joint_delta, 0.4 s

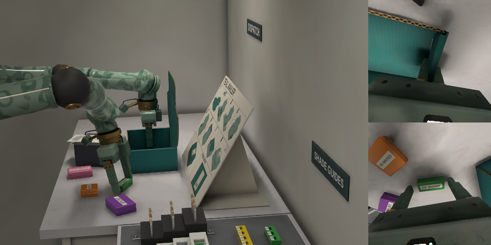R joints 113 12 -119 95 -114 79 -92, 514 -54 20, 18 -9 -98, 45 89 0, 88. L joints 91 28 -83 54 115 -106 53, 643 266 25, 0 0 -100, 10 100 0, 9. Torso joints 269. Base. Camera 388 -1550 610, 20 94 -27, 98 -21 -3

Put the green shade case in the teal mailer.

R500499501499501501500471 L500499499499500499501498 B500500500
